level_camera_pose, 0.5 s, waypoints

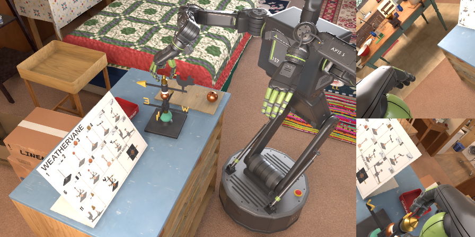R -64 787 1074, 0 100 -2, -99 -1 -14, 37, tips 15 21 124, 24 73 125, 6 74 125, -10 40 66, -21 39 60. L 298 669 777, 0 100 0, 59 0 81, 96, tips 15 12 123, 21 -106 124, 4 -106 125, -13 -107 122, -28 -104 102. Base. Camera 1059, -1 69 72, 100 1 0
R484697519500600498401499486037t500500500i500500500m500500500r500500500l500500500 L575667444500600500559500581096t500500500i500500500m500500500r500500500l500500500 B500500500

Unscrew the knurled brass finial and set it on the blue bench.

R484700518500600498401500485024t500505500i500491500m500492500
